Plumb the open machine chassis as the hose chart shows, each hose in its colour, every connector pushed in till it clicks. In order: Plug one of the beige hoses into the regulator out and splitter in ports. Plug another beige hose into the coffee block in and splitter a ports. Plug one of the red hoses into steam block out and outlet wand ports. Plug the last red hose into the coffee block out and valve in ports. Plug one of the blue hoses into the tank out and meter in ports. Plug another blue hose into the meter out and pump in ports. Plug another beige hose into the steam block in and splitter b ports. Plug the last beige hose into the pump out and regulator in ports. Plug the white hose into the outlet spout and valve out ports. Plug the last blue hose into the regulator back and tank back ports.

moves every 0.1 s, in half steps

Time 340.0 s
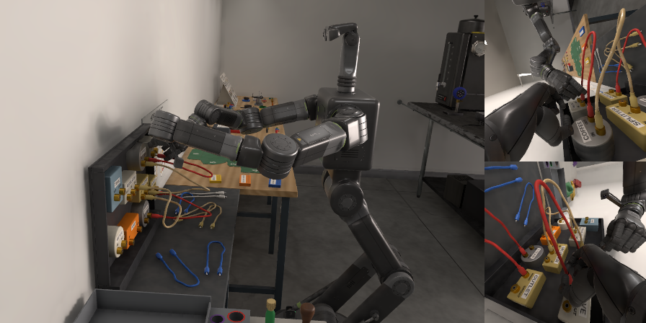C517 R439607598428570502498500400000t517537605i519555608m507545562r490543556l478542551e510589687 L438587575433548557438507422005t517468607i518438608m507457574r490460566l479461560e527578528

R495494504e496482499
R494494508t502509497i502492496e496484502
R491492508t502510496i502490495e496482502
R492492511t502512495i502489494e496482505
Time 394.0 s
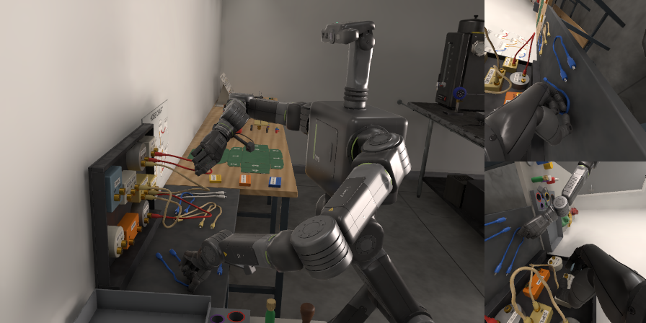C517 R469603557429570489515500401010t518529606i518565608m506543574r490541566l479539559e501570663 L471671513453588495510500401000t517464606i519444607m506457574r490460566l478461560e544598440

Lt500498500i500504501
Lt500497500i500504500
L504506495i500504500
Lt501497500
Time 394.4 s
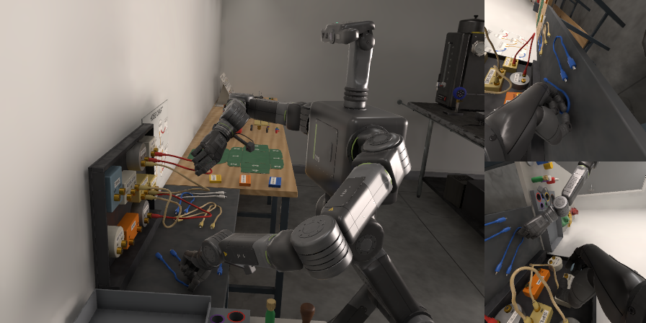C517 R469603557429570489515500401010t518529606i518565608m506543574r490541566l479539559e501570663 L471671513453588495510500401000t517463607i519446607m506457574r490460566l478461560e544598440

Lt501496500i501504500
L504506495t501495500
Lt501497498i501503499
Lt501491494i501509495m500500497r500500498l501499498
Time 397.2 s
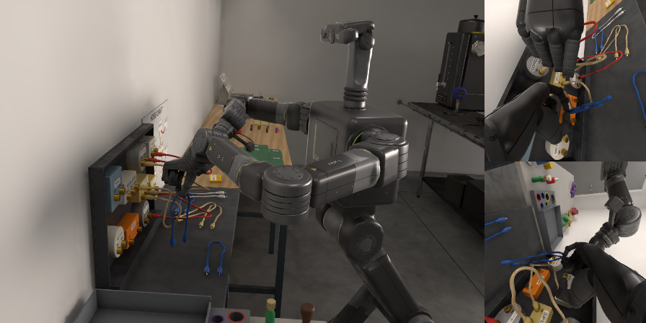C517 R469603557429570489515500401010t518529606i518565608m506543574r490541566l479539559e501570663 L459613534471595494553511416000t519462607i523448608m507455563r490457556l478458551e527575450

hold
hold
hold
L504500498
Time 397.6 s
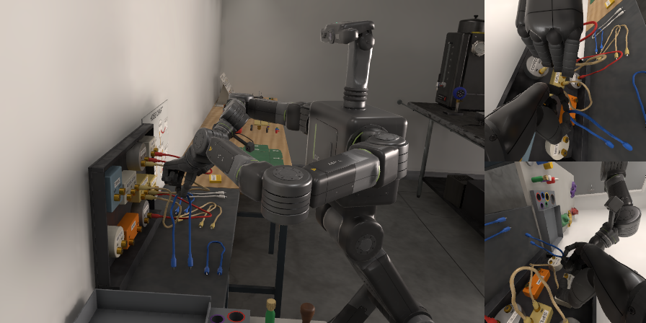C517 R469603557429570489515500401010t518529606i518565608m506543574r490541566l479539559e501570663 L459613534471595494553511416000t519462607i523448608m507455563r490457556l478458551e527576450

hold
hold
hold
hold
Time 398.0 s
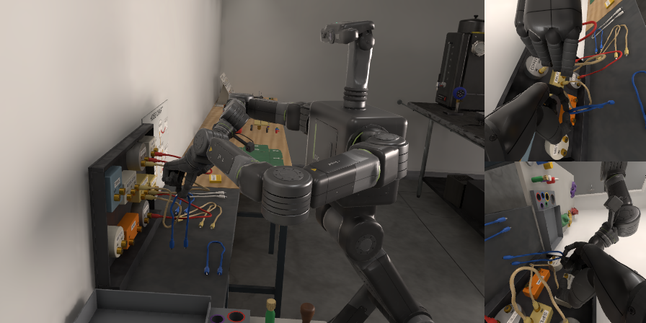C517 R469603557429570489515500401010t518529606i518565608m506543574r490541566l479539559e501570663 L459613534471595494553511416000t519462607i523448608m507455563r490457556l478458551e527576450

hold
hold
hold
hold
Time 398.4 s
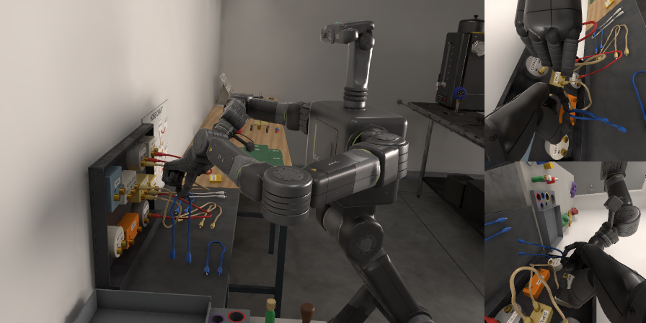C517 R469603557429570489515500401010t518529606i518565608m506543574r490541566l479539559e501570663 L459613534471595494553511416000t519462607i523448608m507455563r490457556l478458551e527576450

hold
hold
hold
hold
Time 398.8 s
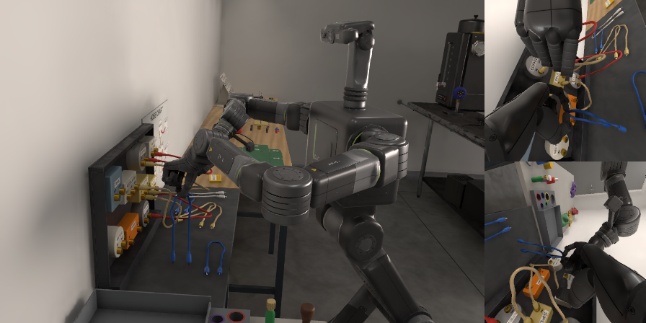C517 R469603557429570489515500401010t518529606i518565608m506543574r490541566l479539559e501570663 L459613534471595494553511416000t519462607i523448608m507455563r490457556l478458551e527576450

hold
hold
hold
hold
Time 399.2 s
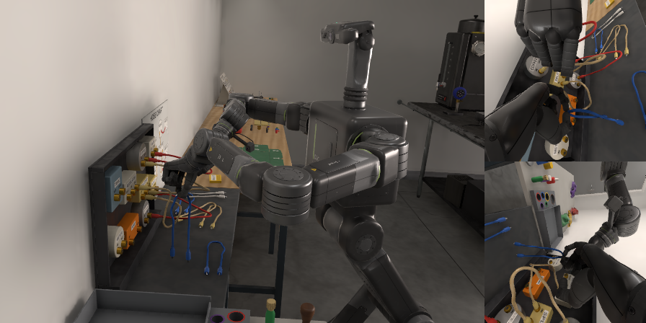C517 R469603557429570489515500401010t518529606i518565608m506543574r490541566l479539559e501570663 L459613534471595494553511416000t519462607i523448608m507455563r490457556l478458551e527576450

hold
hold
hold
hold
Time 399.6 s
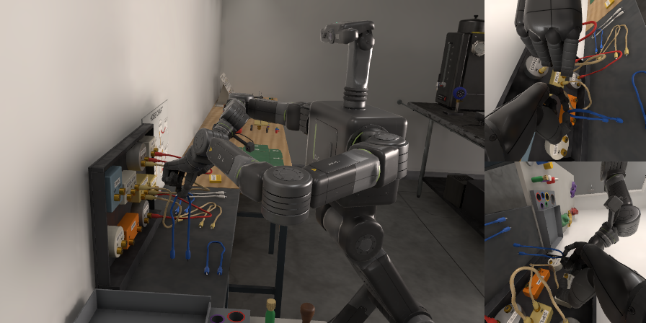C517 R469603557429570489515500401010t518529606i518565608m506543574r490541566l479539559e501570663 L459613534471595494553511416000t519462607i523448608m507455563r490457556l478458551e527576450

hold
hold
L496496492501496498500
L489498484504490498500
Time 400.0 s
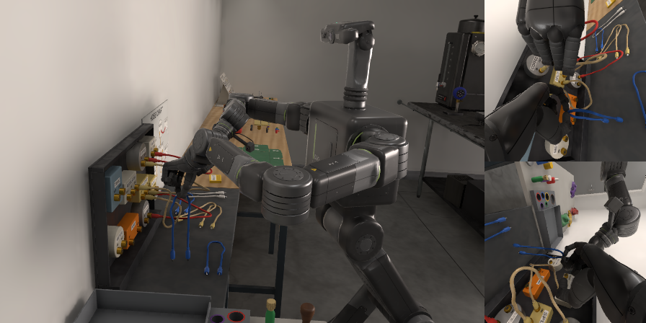C517 R469603557429570489515500401010t518529606i518565608m506543574r490541566l479539559e501570663 L458613533472596494555511417000t519462607i523448608m507455563r490457556l478458551e527576450

L486498482507484498500
L488498483510478497500
L490498483512474497500
L492498484514472495500
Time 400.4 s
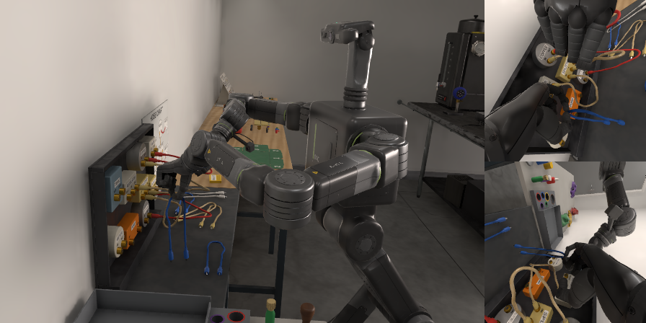C517 R469603557429570489515500401010t518529606i518565608m506543574r490541566l479539559e501570663 L456613530475597497568515428000t519462607i523448608m507455563r490457556l478458551e528577449

L492500487514472495500
L492500487514472498500
L494500485516470499500
L495500486516470499500
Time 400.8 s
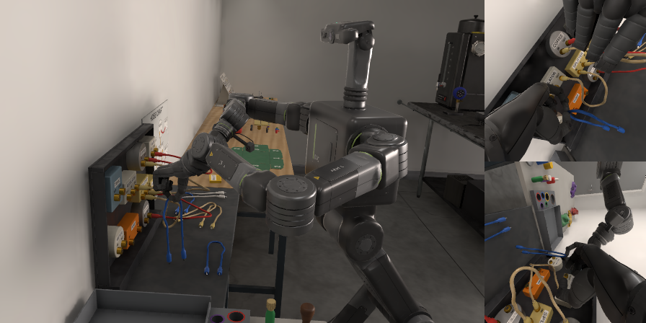C517 R469603557429570489515500401010t518529606i518565608m506543574r490541566l479539559e501570663 L454614527477597502581520446000t519462607i523448608m507455563r490457556l478458551e529580448

L496500489514472501500
L494500488514472501500
L495502486514472501500
L495504486513472502500
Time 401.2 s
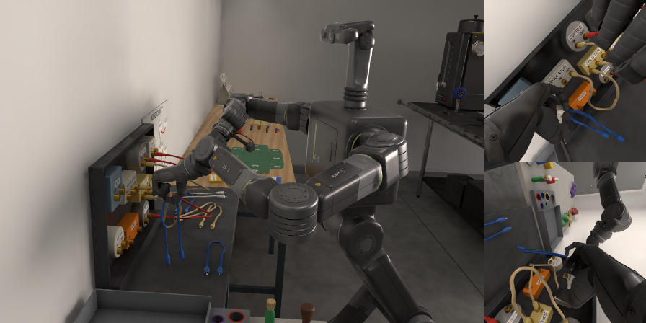C517 R469603557429570489515500401010t518529606i518565608m506543574r490541566l479539559e501570663 L452614525476597508590525465000t519462607i523448608m507455563r490457556l478458551e530584448

L496504485513472502500
L499506484515474504500e511520496
L512516484512476504500e517524490
L530524487509482504500e522526487
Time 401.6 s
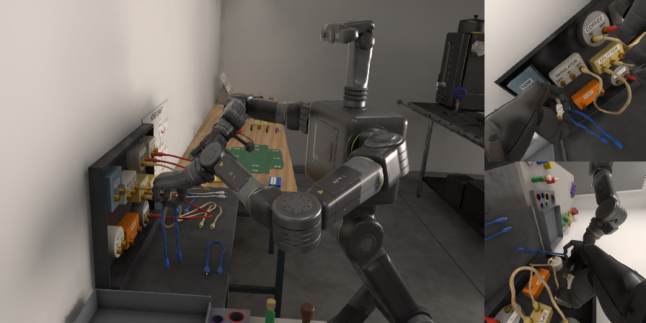C517 R469603557429570489515500401010t518529606i518565608m506543574r490541566l479539559e501570663 L453617522472595512594530485000t519462607i523448608m507455563r490457556l478458551e533589447

L556526492505490504500e530524480
L578522493502496501500
L588526495
L588532498t500490494
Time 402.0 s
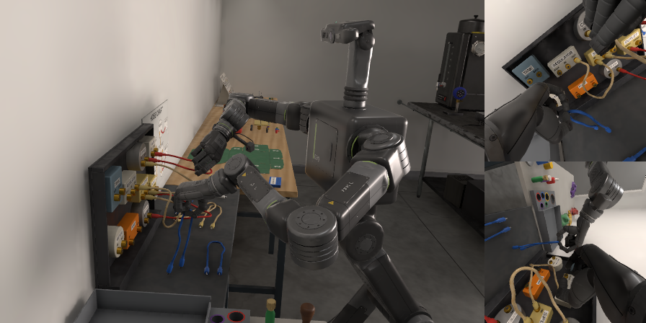C517 R469603557429570489515500401010t518529606i518565608m506543574r490541566l479539559e501570663 L468623521470595512594531488000t519462607i523448608m507455563r490457556l478458551e540594442

L584542498t500489493i498509494
L580548497498500496500t500487492i498511493
L576554499497500490500t501486491i500513491e534520485
L570558500498500486500t502490494i502509494r500499499l500500499
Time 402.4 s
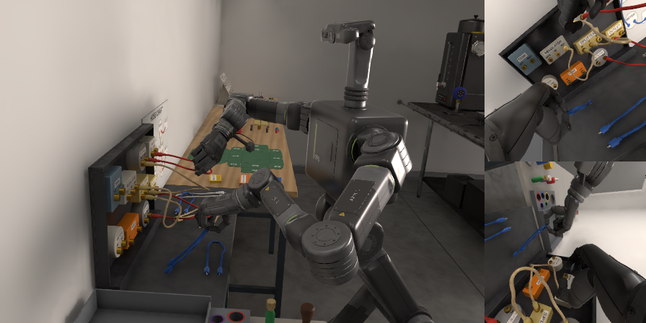C517 R469603557429570489515500401010t518529606i518565608m506543574r490541566l479539559e501570663 L482632521473595512595529488000t516462607i519447609m507455563r490457556l478458551e548600438

L563564499499500482500t502491495i501508495
L558570498499500482500i501508495
L551576498497500480500
L544578498495500479500e513520502
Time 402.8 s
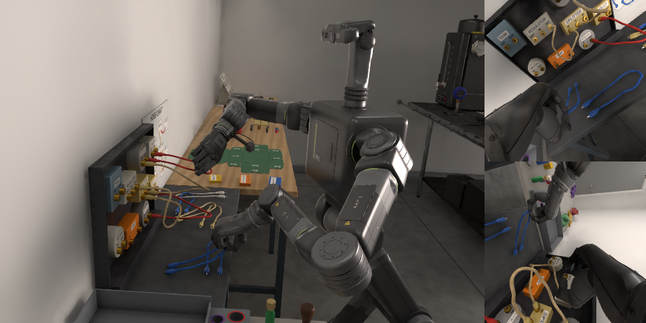C517 R469603557429570489515500401010t518529606i518565608m506543574r490541566l479539559e501570663 L495646520485598511598516488000t516462607i519447609m507455563r490457555l478458550e554605438

L536584499497502478500
L528584499498500479500
L520576500498500483500
L513566500498500489500
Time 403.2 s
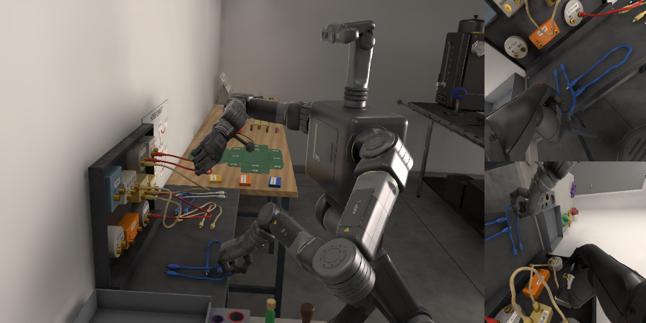C517 R469603557429570489515500401010t518529606i518565608m506543574r490541566l479539559e501570663 L502665520500600508599501488000t516462607i519447609m507455563r490457555l478458550e556610439

L507550500
L504538501
L502518501e500504503
L501506498e497498500
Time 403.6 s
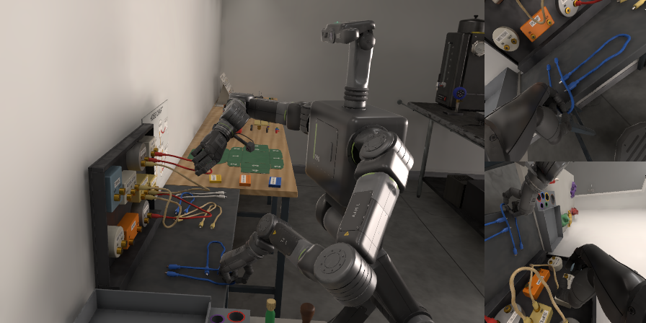C517 R469603557429570489515500401010t518529606i518565608m506543574r490541566l479539559e501570663 L502672520502600508599500487000t516462607i519447609m507455563r490457555l478458550e557613441

hold
hold
hold
hold
hold
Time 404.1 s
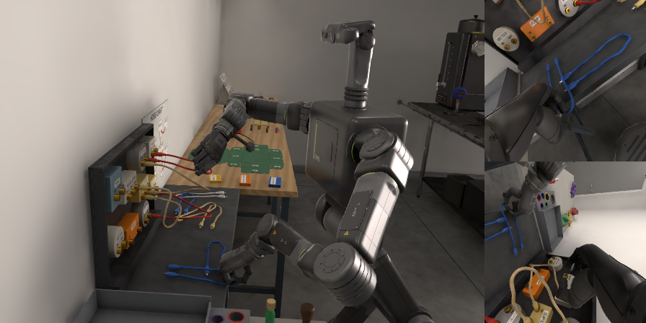C517 R469603557429570489515500401010t518529606i518565608m506543574r490541566l479539559e501570663 L502672520501600508599500488000t516462607i519447609m507455563r490457555l478458550e557612440

L498498499
hold
hold
hold
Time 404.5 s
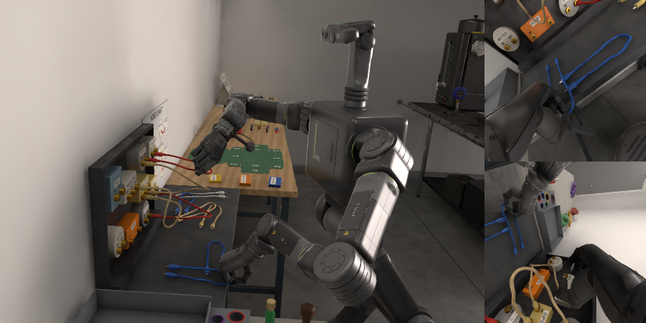C517 R469603557429570489515500401010t518529606i518565608m506543574r490541566l479539559e501570663 L502672520502600508599500488000t516462607i519447609m507455563r490457555l478458550e557612440

hold
hold
hold
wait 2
Lt502494496i501505496m500500502r500501502l500501501
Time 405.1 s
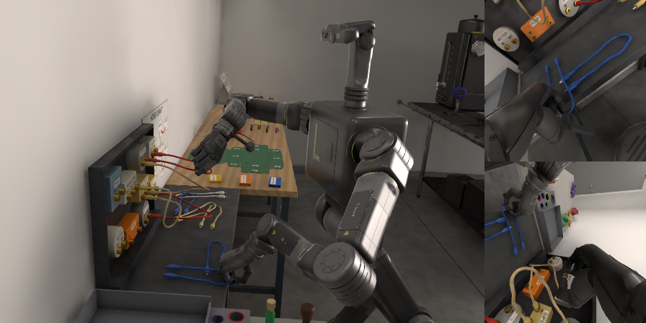C517 R469603557429570489515500401010t518529606i518565608m506543574r490541566l479539559e501570663 L502672520501600508599500488000t516462607i519447609m507455563r490457555l478458550e557612440

Lt502501498i500497498m500501505r500501504l501502505
Lt501508500i499490499m500501509r500503507
Lt501509500i498489500m500501505r500501505l501501507
Li499491501
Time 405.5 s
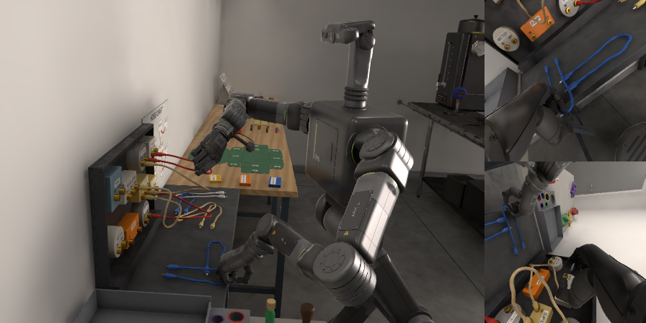C517 R469603557429570489515500401010t518529606i518565608m506543574r490541566l479539559e501570663 L502672520501600508599500488006t517468607i518439607m507456570r490459562l479461556e557612440

Li499497501m500500502r500500502
Li500499500m500500504r500500502
Lr500500502l500500501
R505502496 L501480498500502500500r500500502
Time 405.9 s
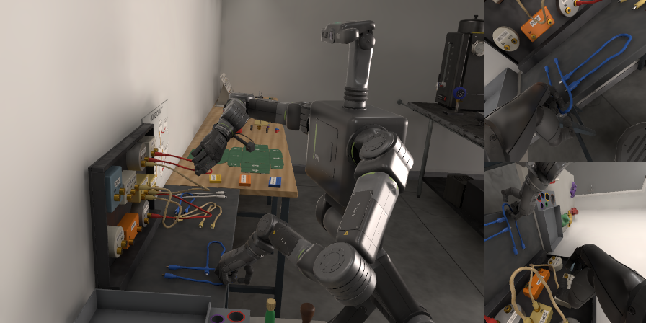C517 R469603557429570489515500401010t518529606i518565608m506543574r490541566l479539559e501570663 L502672520502600508599500488010t517471606i518435608m507457574r490459564l479461559e557612440

R509504492 L502456497497504500500
R511508488 L499444494493512502500r500501501
R512510487 L500446493488524503500
R516514485 L500452487485532504500
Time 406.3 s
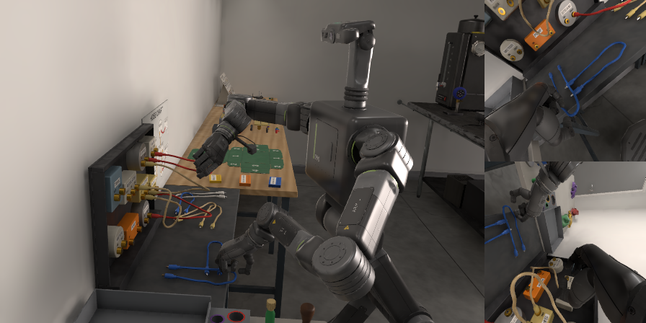C517 R470605555429570489515500401010t518529606i518565608m506543574r490541566l479539559e499571661 L502662519501600504598500479010t517471606i518435608m507457574r490460566l478461560e555607438

R518516483500502500500 L500460483484532505500
R520520480500506500500 L499468477484534505500e495454479
R521522478499506502500 L499476474485534506500e504456478
R521526478499508502500 L495484474484534508500e507462480
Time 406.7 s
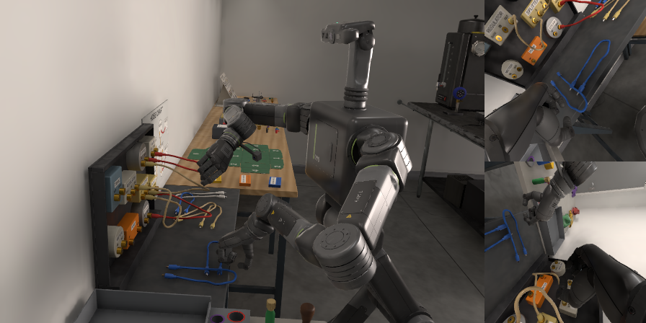C517 R474609551429569491512500401010t518529606i518565608m506543574r490541566l479539559e496575656 L501656514496600492590500456010t517471606i518435608m507457574r490460566l478461560e555598434

R521528478500510500500 L488490476486532509500
R521528478500510500500 L479494485486532509500
R520530480500510500500 L473496493486534509500
R519532484500510500500 L472496501487534510500
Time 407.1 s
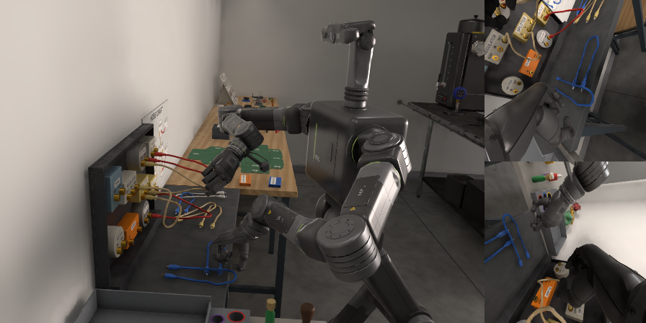C517 R478615547428569496505500400010t518529606i518565608m506543574r490541566l479539559e492581648 L497655510487598484577500436010t517471606i518435608m507457574r490460566l478461560e554593432

R517534488500512500500e487526460 L472496504489534512500
R514534488500512500500 L472498507488532513500
R513536490500512500500 L472498507489534514500
R509538494500512500500 L474498508491534516500
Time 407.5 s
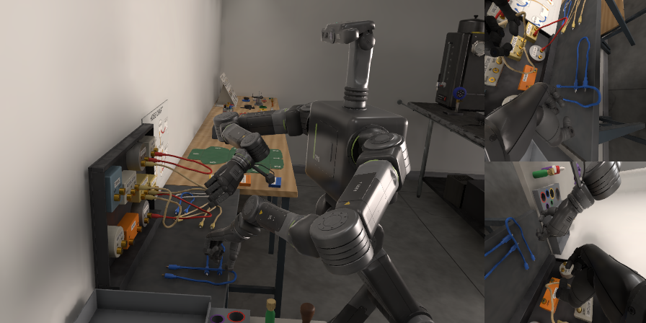C517 R481623544428569502497500400010t518529606i518565608m506543574r490541566l479539559e490587641 L490654511474594480559500419010t517471606i518435608m507457574r490460566l478461560e551590433

R508540499500512500500 L474496508491532516500
R506540502500512500500 L474498511491532516500
R501540506500512500500 L473498510494534515500
R496538509500512500500 L474498511495534516500e484478505
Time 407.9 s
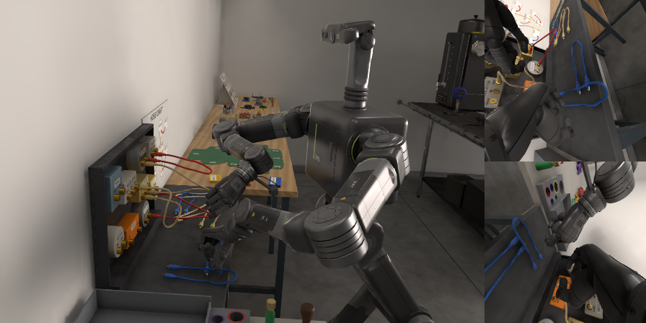C517 R482631544429570509488500401010t518529606i518565608m506543574r490541566l479539559e491594638 L484654513459590483539500408010t517471606i518435608m507457574r490460566l478461560e548587434

R496538509500512500500 L473498510495534516500
R493538510500512500500 L473498513495534516500
R488538509500510503500 L473500513497532518500
R484534508500508503500 L472500514497532518500
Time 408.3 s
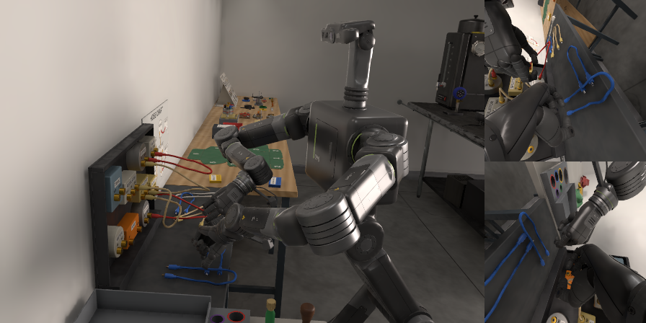C517 R480639546429569515480500402010t518529606i518565608m506543574r490541566l479539559e493600637 L478654516445583491515500401010t517471606i518435608m507457574r490460566l478461560e544582435

R482532507500508500500e504510501 L470500513500534517500
R478526506 L468500513500534517500
R478520503500504500500 L465504514501534518500
R478514503 L462506514502532517500
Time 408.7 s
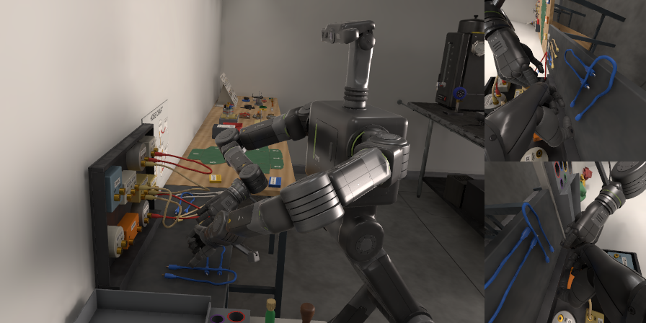C517 R475646547430569518476500403010t518529606i518565608m506543574r490541566l479539559e494601638 L470654519435576506491500400010t517471606i518435608m507457574r490460566l478461560e536573440

R480508500 L458510513502530517500
R482504501 L460518513502522511500
R484500501 L465528514501512506500
R490498500 L480522510
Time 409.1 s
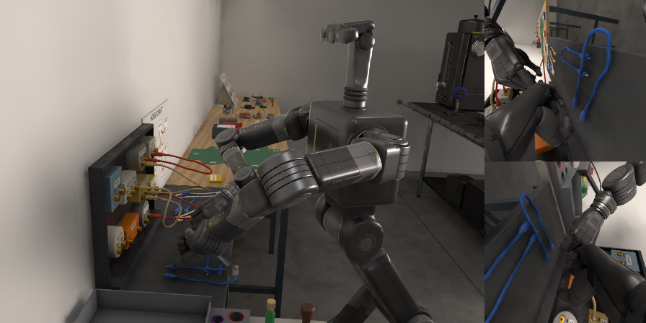C517 R471647548430569518475500403010t518529606i518565608m506543574r490541566l479539559e494601638 L462658522431570518475500403010t517471606i518435608m507457574r490460566l478461560e526568451

R498498499 L494510505502502501500
hold
L503498500500500500500
hold
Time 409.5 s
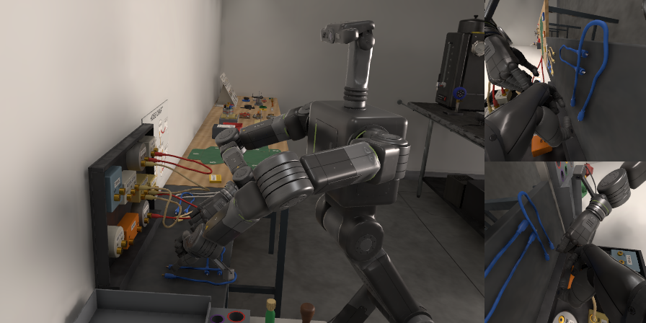C517 R470647547430569518475500403010t518529606i518565608m506543574r490541566l479539559e494601638 L461660522431570518475500403010t517471606i518435608m507457574r490460566l478461560e525569452

hold
Le506514492
Le511524486
Le516524482
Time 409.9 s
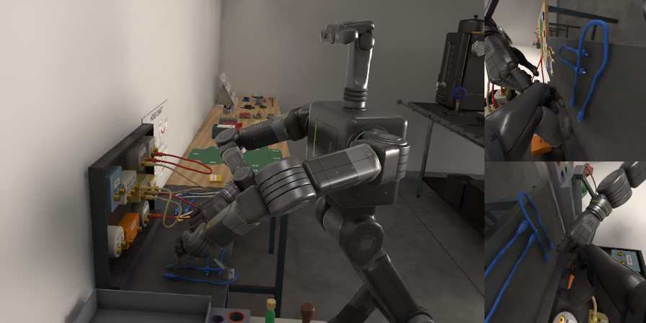C517 R470647547430569518475500403010t518529606i518565608m506543574r490541566l479539559e494601638 L460660522431570518475500403010t517471606i518435608m507457574r490460566l478461560e526572451

Le512520487
Le510518490
Le509520492
Le509518492
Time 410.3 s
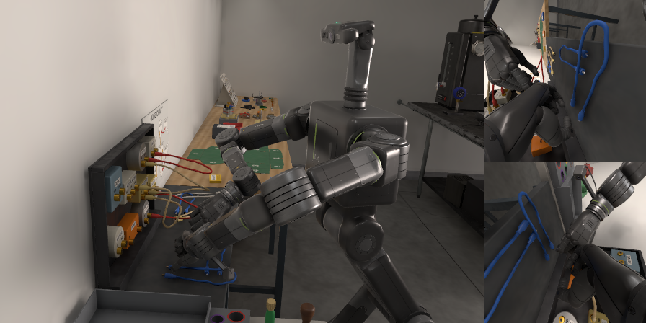C517 R470647547430569518475500403010t518529606i518565608m506543574r490541566l479539559e494601638 L461660522431570518475500403010t517471606i518435608m507457574r490460566l478461560e528575448

Le509518492
Le512520491
L502496501
Le510516493
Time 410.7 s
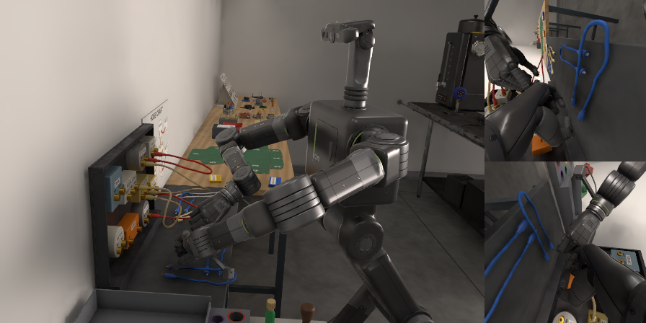C517 R470647547430569518475500403010t518529606i518565608m506543574r490541566l479539559e494601638 L460659522431570518475500403010t517471606i518435608m507457574r490460566l478461560e530579447

hold
hold
hold
hold
L496518502500496500500
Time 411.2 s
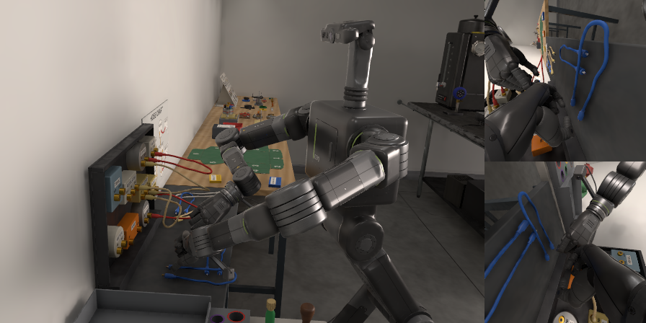C517 R470647547430569518475500403010t518529606i518565608m506543574r490541566l479539559e494601638 L460660522431570518475500403010t517471606i518435608m507457574r490460566l478461560e531580446

L492538504500492503500
L492546504500490503500
L496542502499488502500
L500532500500490500500
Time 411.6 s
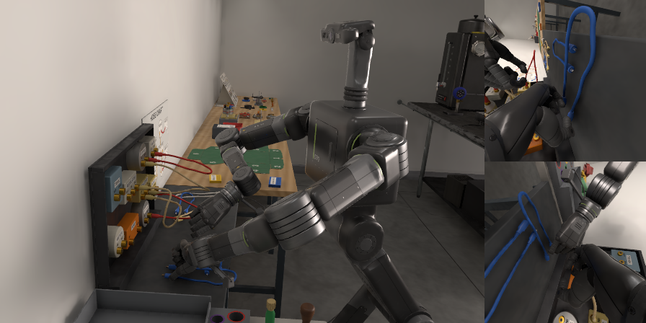C517 R470647547430569518475500403010t518529606i518565608m506543574r490541566l479539559e494601638 L459668523429569514481500402010t517471606i518435608m507457574r490460566l478461560e531589448

L502522501500494500500
L502516501
L502512501
hold
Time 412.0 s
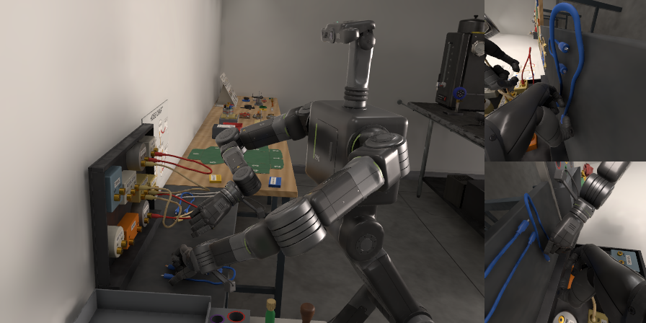C517 R471647547430569518475500403010t518529606i518565608m506543574r490541566l479539559e494601638 L458671523428569512484500401010t517471606i518435607m507457574r490460566l478461560e532592449

Li500501501
hold
Lt502500501
hold
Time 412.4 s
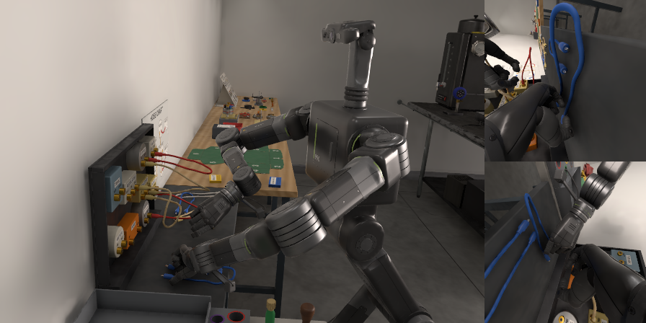C517 R471647547430569518475500403010t518529606i518565608m506543574r490541566l479539559e494601638 L458671523429569512484501401010t517471606i518436607m507457574r490460566l478461560e532592449

Lt501496501i500504501
hold
Lt501496500i501505500
L502512497t501497500i501505500
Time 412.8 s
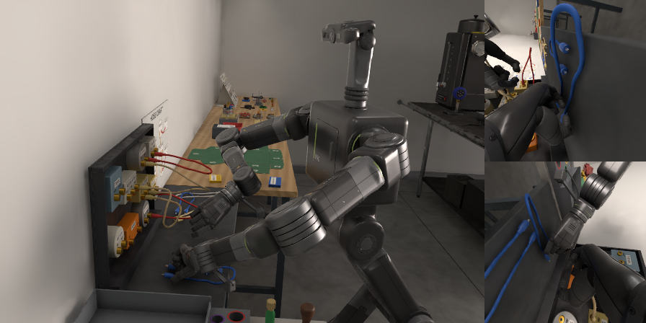C517 R471647548430569518475500403010t518529606i518565608m506543574r490541566l479539559e494601638 L459671523429569512484501401005t517467606i518438608m507457574r490460566l478461560e532592449

hold
Lt501498500i501505500
Lt501498500
Lt501498500i501505500
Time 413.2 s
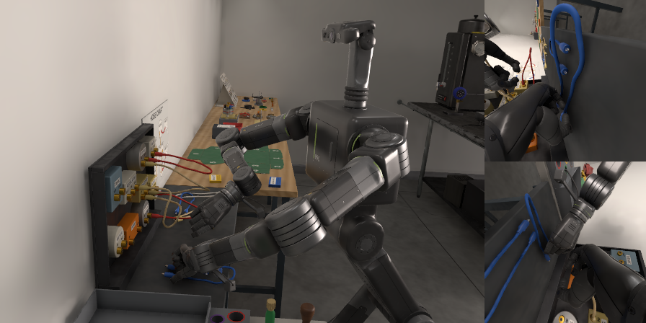C517 R471647548430569518475500403010t518529606i518565608m506543574r490541566l479539559e494601638 L459671523429569512484501401001t517465606i518440607m507457574r490460566l478461560e532592449

Lt501498500
Lt501498500i501505500
Lt501498500
Lt501498500
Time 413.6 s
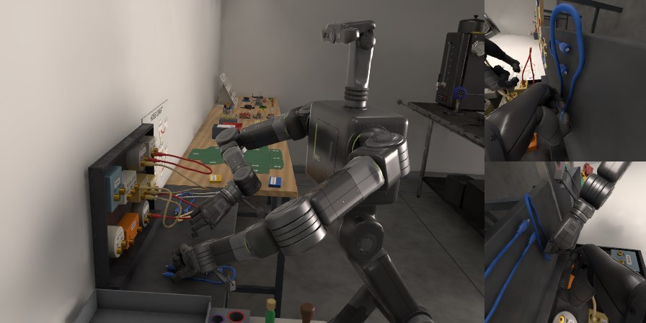C517 R471647548430569518475500403010t518529606i518565608m506543574r490541566l479539559e494601638 L459671524429569512484501401000t517463606i518442607m507457574r490460566l478461560e532592449

Lt501500499i500502499
Lt501494496i501507496m500500498r500499498l501500498
Lt502488493i502512493m500500497r500500497
Lt503487493i503514493m500500497r500500497l501500497
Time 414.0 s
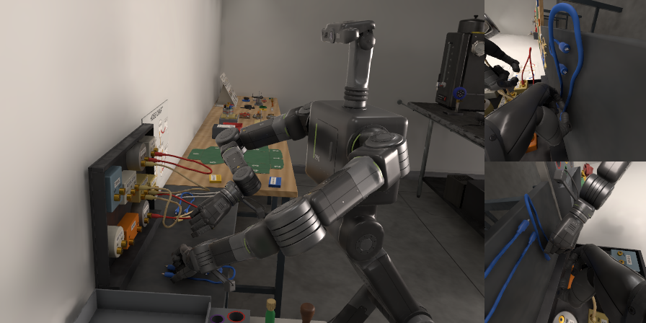C517 R471647548430569518475500403010t518529606i518565608m506543574r490541566l479539559e494601638 L458671523429569512484501401000t517462605i518442606m507457572r490460564l479461558e532592449

L504500491498496499500m500500497r500500497
L506482485498494499500t502487493m500500497r500500497l501500498
L507472480499486502500t502486492i503514492m500500497r500500497l500500498
L508472476499478502500t501489494i502511494m500500497r500500497l500500498
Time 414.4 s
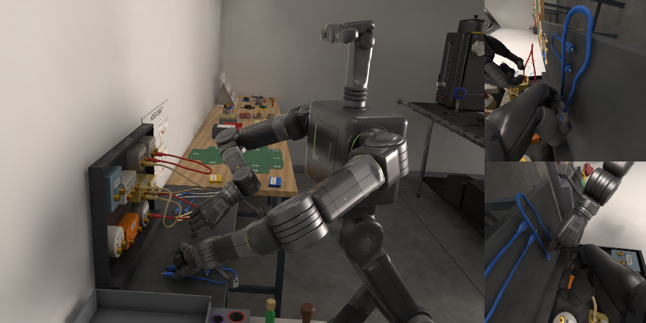C517 R470647547430569518475500403010t518529606i518565608m506543574r490541566l479539559e494601638 L459668520428569506491500400000t517463606i519443607m507456568r490460560l479460555e533589447

L513482472500470500500t501494497i501507497m500500497l500500498
L513486472500468500500m500500497r500499497l500499498
L512492474500466500500m500500497l500499498
L509494474498466499500t501493496m500499498l500499498
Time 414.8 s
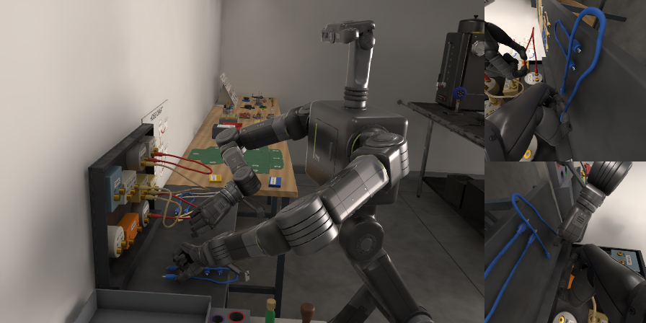C517 R470647547430569518475500403010t518529606i518565608m506543574r490541566l479539559e494601638 L461666513429569490514500401000t517463606i519444608m507456564r490459557l478460552e536588443

R496502495 L511496476498466499500e508502493
R489508482500498500500 L512496474500466500500m500499499r500499499l500499499e508502493
R479516467500494500500 L511496471500468500500e512512494
R470522453500486500500 L513496470500468500500e513512492
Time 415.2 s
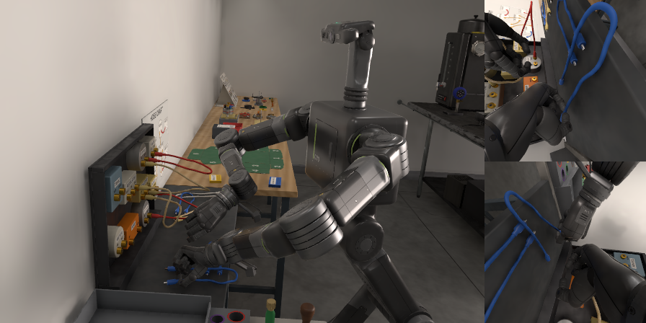C517 R467650542430569516478500402010t518529606i518565608m506543574r490541566l479539559e493602636 L463665507434570473537500407000t517463606i519444608m507455563r490458556l478458551e539589441

R466530448500480500500 L514498468499472502500r499498499
R465534449498476499500 L513500465499482502500
R468534459498480499500 L510498473500490500500
R476532472498488499500e495502479 L507498488
